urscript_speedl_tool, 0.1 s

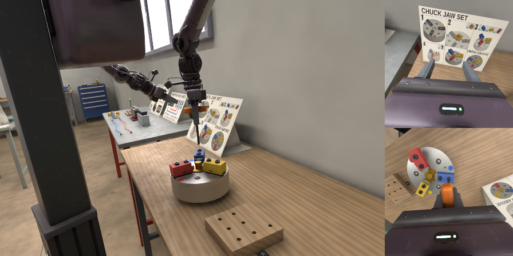R -7 205 873, 0 100 1, -6 -1 100, 17. L -124 172 1238, 70 57 43, 53 0 -85, 70. Base. Camera 1232, -3 26 97, 99 10 0

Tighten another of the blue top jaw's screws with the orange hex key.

speedl(in_tool([-0.004, 0.006, 0.008, -0.01, -0.02, -0.12]), a=5) # right
rq_move(255) # right
speedl(in_tool([0.000, 0.000, 0.000, 0.00, 0.00, 0.00]), a=5) # left
rq_move(93) # left
set_base([0.000, 0.000, 0.00])
